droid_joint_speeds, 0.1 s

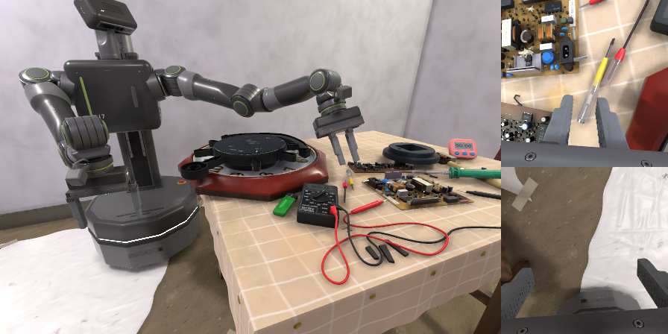R joints 55 -18 62 -6 -114 24, 599 25 493, 0 0 -100, 0 -100 0, 110. L joints 60 49 34 38 -76 133, 713 610 598, 49 9 -87, -29 -92 -26, 24. Torso joints 288. Camera 1150 207 795, -89 28 -36, 32 95 -3

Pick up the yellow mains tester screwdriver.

[0.00, 0.00, 0.00, 0.00, 0.00, 0.00, 0.00, 0.00, 0.00, 0.00, 0.00, 0.00, 0.00, 0.78, 0.000]
